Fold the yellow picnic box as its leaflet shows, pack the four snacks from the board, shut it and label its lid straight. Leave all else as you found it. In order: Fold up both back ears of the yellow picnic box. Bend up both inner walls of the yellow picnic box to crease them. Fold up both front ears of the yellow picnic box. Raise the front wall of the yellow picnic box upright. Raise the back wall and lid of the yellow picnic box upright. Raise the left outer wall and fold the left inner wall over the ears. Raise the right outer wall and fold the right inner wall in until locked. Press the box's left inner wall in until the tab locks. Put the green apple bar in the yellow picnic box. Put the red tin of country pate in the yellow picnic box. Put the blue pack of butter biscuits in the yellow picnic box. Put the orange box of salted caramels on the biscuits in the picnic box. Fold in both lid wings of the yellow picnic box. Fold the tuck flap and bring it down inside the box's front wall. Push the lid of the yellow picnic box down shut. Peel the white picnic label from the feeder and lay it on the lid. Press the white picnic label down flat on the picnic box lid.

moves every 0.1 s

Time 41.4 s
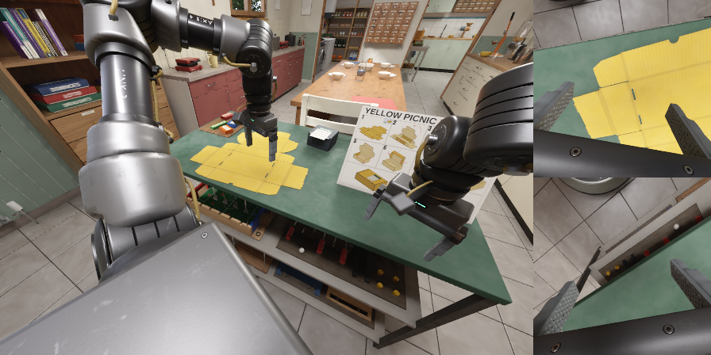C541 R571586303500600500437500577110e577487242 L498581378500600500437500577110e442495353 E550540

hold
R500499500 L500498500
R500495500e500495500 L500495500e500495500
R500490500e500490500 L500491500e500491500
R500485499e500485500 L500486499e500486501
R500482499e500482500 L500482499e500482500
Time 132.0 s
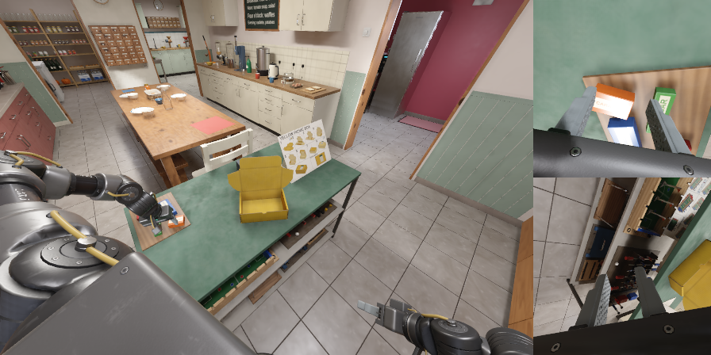C540 R576662293462576552414450511031e645593213 L391670374499597526405507469060e371557319 E532540

L445503522500487506500
L449502520499488506500
L467501513499492504500
L487500506
hold
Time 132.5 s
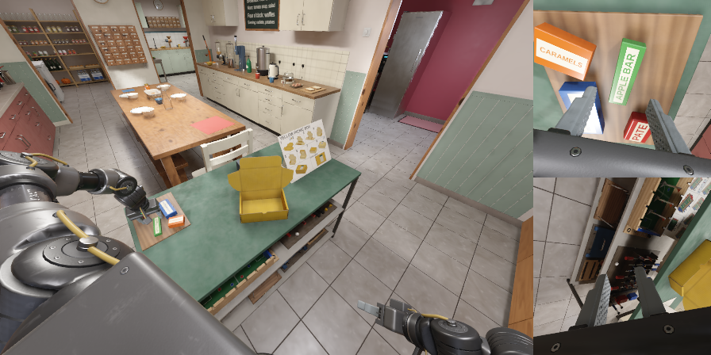C540 R576662293462576552414450511031e645593213 L371671382488596524412500453060e373560322 E532540

L501499500501500501500
hold
hold
hold
hold
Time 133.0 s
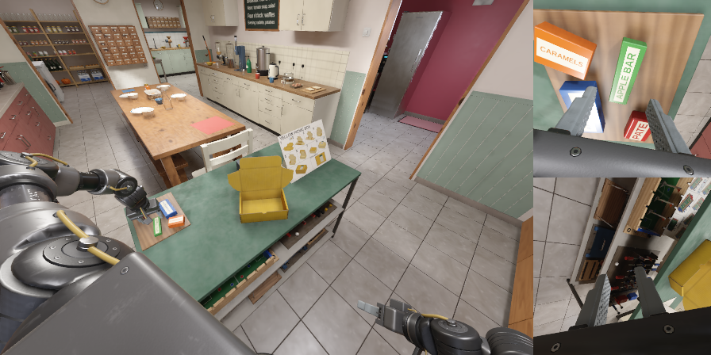C540 R576662293462576552414450511031e645593213 L372671382487596524412500453060e373560322 E532540

hold
L501499499
hold
hold
hold
L499513502
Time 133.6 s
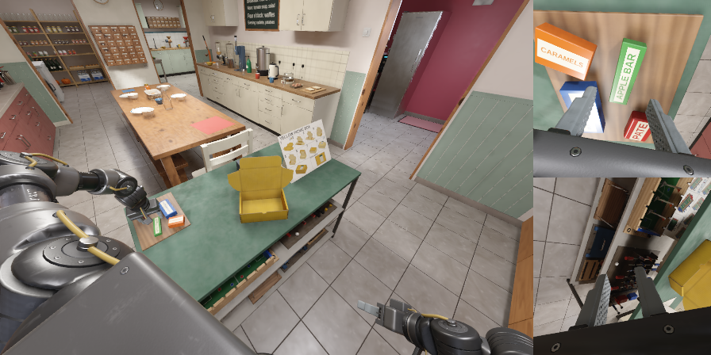C540 R576662293462576552414450511031e645593213 L372671382487596525412500453060e373559322 E532540

L498525503
L497531503
L497529503
L498523502
L499517501
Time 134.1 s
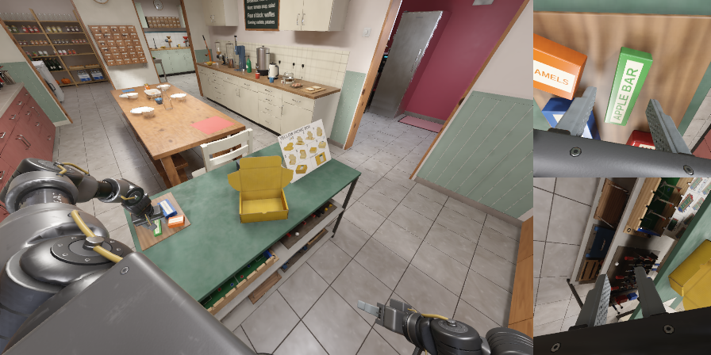C540 R576662293462576552414450511031e645593213 L371684383487596524412500453060e378568327 E532540

L500509501
L500503500
hold
L500499500500500500463
hold
hold
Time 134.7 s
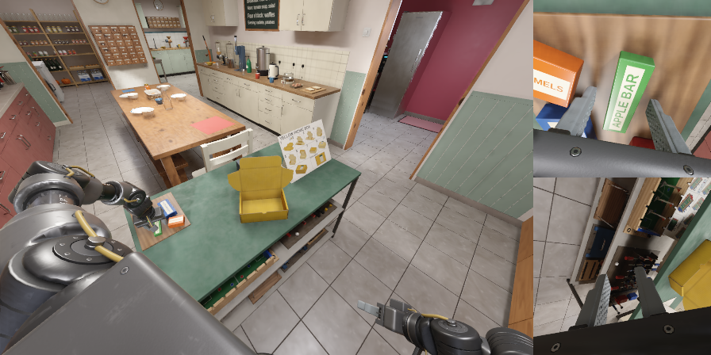C540 R576662293462576552414450511031e645593213 L370686384487596524412500453056e379570328 E532540

hold
hold
hold
L500497500
L502478500
